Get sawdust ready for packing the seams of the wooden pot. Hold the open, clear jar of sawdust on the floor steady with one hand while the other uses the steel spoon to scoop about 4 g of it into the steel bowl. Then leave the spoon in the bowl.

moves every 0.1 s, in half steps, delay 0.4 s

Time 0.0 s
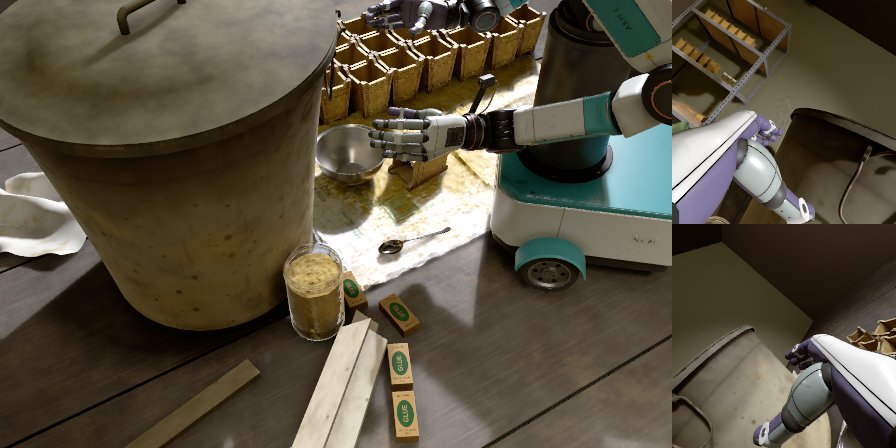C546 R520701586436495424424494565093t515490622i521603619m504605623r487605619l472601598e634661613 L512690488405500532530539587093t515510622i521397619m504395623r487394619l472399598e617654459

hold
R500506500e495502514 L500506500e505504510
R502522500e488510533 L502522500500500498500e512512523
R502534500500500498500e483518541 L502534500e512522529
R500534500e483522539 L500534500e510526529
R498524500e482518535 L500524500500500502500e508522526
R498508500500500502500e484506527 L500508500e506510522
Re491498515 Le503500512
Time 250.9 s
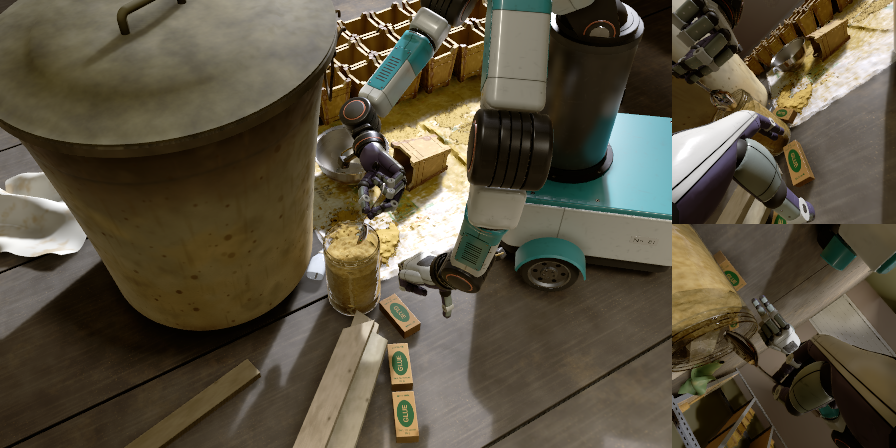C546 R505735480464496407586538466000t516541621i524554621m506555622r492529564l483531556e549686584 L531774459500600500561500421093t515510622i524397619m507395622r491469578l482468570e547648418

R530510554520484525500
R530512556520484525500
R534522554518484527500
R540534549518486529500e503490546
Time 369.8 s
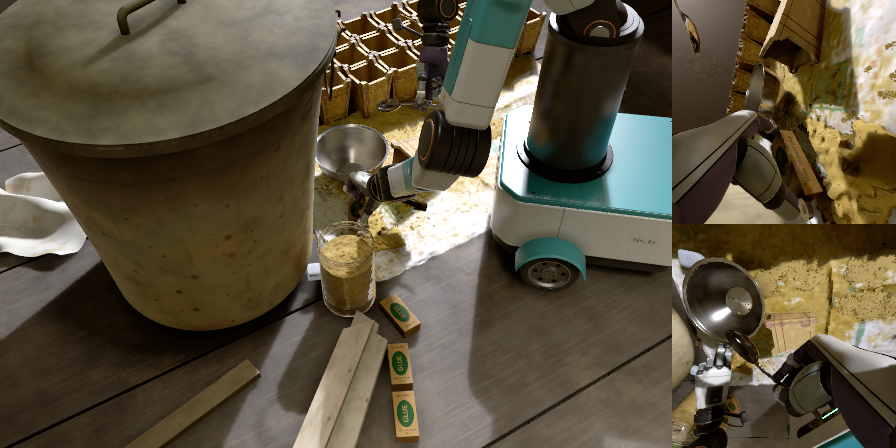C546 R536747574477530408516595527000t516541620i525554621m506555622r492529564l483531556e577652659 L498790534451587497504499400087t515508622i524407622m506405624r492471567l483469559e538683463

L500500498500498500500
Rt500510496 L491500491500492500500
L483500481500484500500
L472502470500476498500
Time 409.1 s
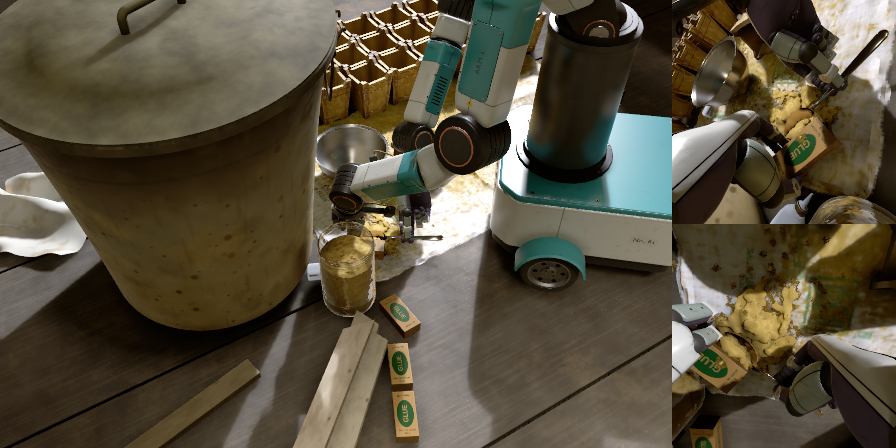C546 R525794516495542409505591542000t515542621i523554621m506555622r492529564l483531556e557688589 L495794511485594471489469406036t515481622i524429623m506429622r492472565l484469557e546687470

R500494502492500503500
R498498502498500502500
hold
hold
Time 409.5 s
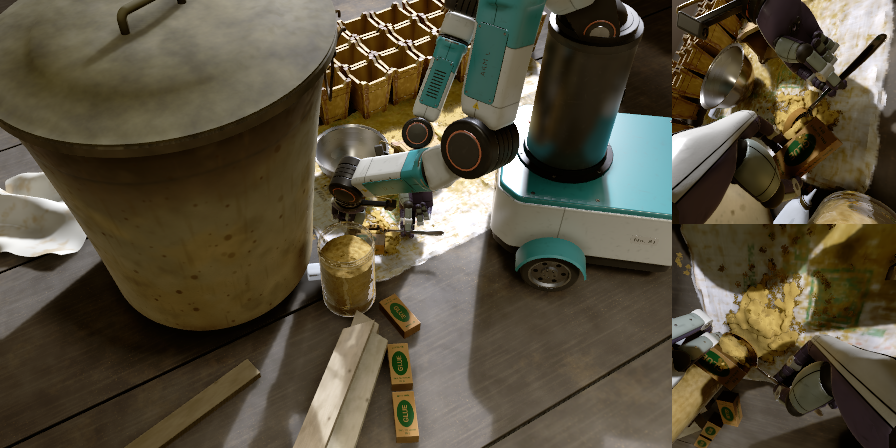C546 R526790516491522403501598522000t515542621i523554621m506555622r492529564l483531556e562689593 L495789510485594471489469406036t515481622i524429623m506429622r492472565l484469557e549687467

R502498498
L500498498
hold
hold
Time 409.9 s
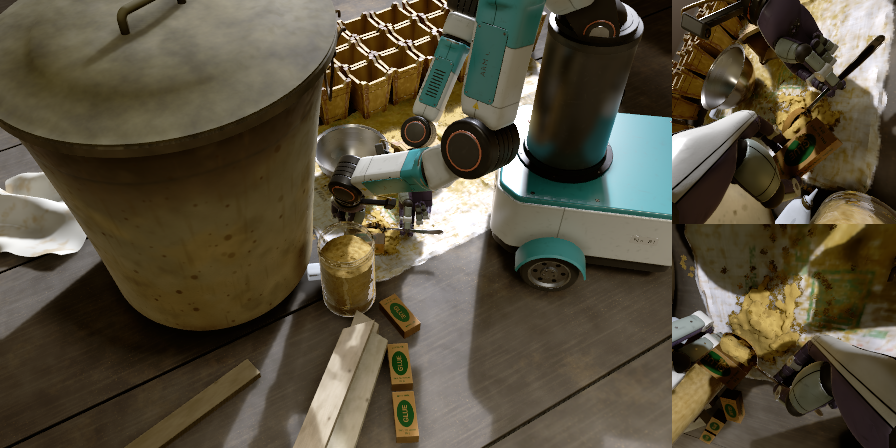C546 R525790517490520403499598521000t515542621i523554621m506555622r492529564l483531556e564689593 L495789511485594471489469406036t515481622i524429623m506429622r492472565l484469557e549687467

hold
hold
hold
hold
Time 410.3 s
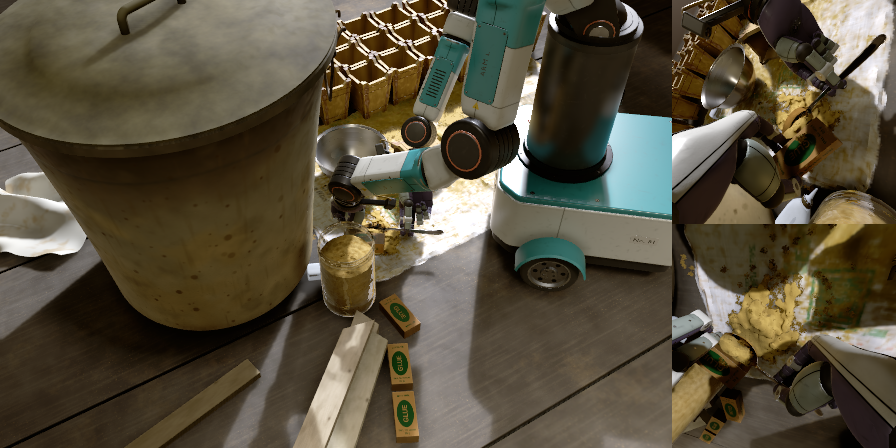C546 R526789516490520403499598521000t515542621i523554621m506555622r492529564l483531556e564689593 L495789511485594471489469406036t515481622i524429623m506429622r492472565l484469557e549687466

hold
L500500500
hold
hold
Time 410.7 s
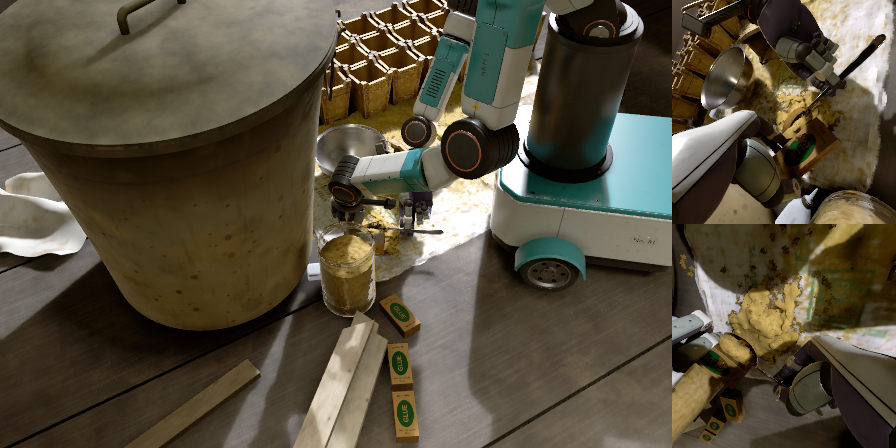C546 R526789517490520403499598521000t515542621i523554621m506555622r492529564l483531556e564689593 L495789511485594471489469406036t515481622i524429623m506429622r492472565l484469557e549687466

hold
hold
R503488510494504502500 L497498492492500501500
R506476522486508505500 L501498484486500501500
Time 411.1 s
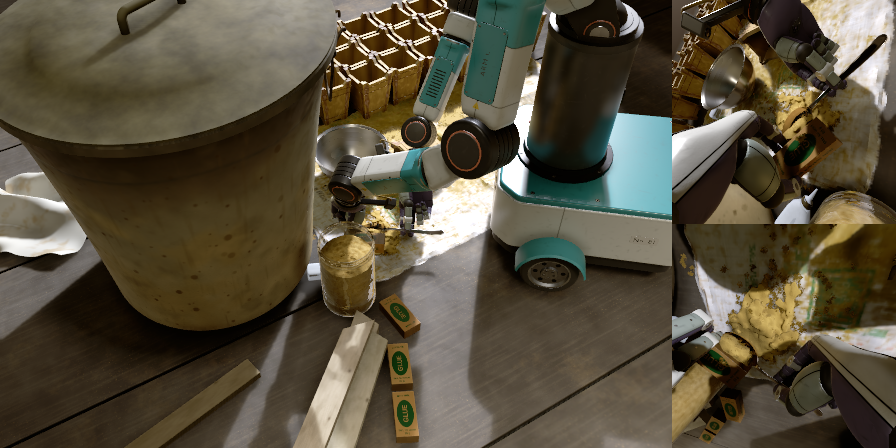C546 R526789516491520403499598521000t515542621i523554621m506555622r492529564l483531556e564689593 L495789511485594471489469406036t515481622i524429623m506429622r492472565l484469557e549687466

R506468530482510507500t503511495 L526494474488496501500
R504460530480510507500 L558490464496494500500
R504456524482510507500 L580486462506492500500e577484448
R501454514484510507500 L589484462514490499500
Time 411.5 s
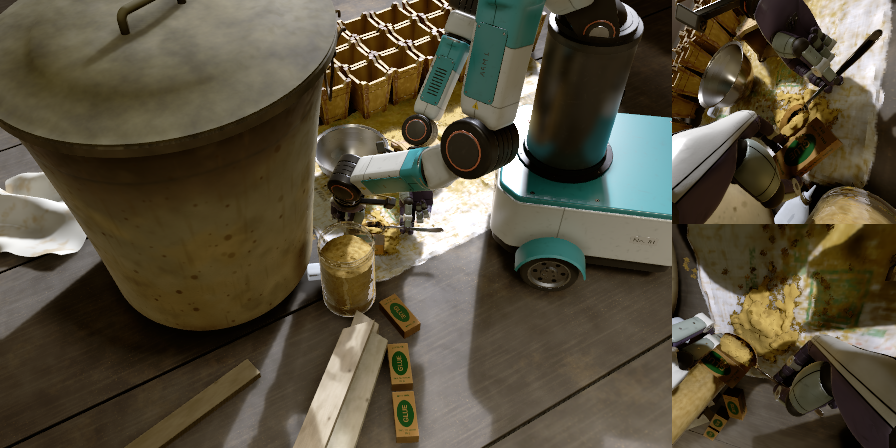C546 R526788518488517402499598518000t515542621i523554621m506555622r492529564l483531556e565689595 L494789509484593467489465407036t515481622i524429623m506429622r492472565l484469557e549687467

R498454496488508505500 L587486452518490501500
R494456478492504503500e502494522 L578488436518490501500
R494460466 L563488421516492499500
R493462464 L546490411512494499500
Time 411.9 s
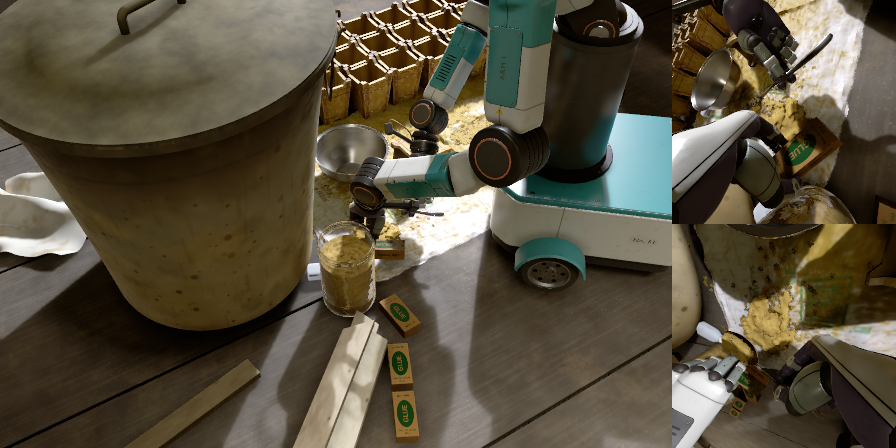C546 R526779523481504402494600505000t515541621i523554621m506555622r492529564l483531556e576690603 L508786502486593467494465406036t515481622i524429623m506429622r492472565l484469557e559685459

R495464460502500500500 L535492403512496499500e499448434
R493466462e443490520 L531494404512496499500
R494466466e471494508 L522494414508496501500
R498468466500500498500e509504491 L517494429506498502500
